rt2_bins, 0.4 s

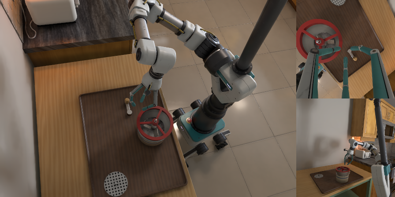R 529 -88 188, 30 7 -95, 22 -98 -1, 39, tips 0 -26 199, 23 13 199, -22 13 200. Camera 817 302 1163, -30 -36 -88, -87 48 11

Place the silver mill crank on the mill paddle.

0 136 108 102 143 132 73 198 128 128 128 128 128 128 128 128 128
